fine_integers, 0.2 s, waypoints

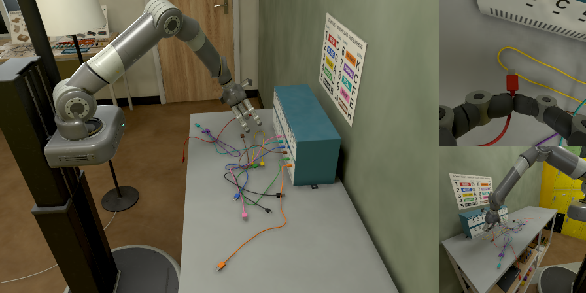R 644 394 109, 42 3 -91, 19 -98 6, 0, tips 0 -11 158, 30 110 168, 0 9 162, -30 110 168. Base. Camera 509 -1015 893, 0 83 -55, 100 -4 -5
64353,39394,10913,30319,3141,6786,0,0,-1116,15822,3034,10997,16788,0,890,16166,-3034,11019,16785,0,0,0

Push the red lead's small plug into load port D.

62892,43348,9290,30504,5033,6235,0,0,-815,15687,3034,10990,16789,0,279,15862,-3034,10940,16871,-6,1,0
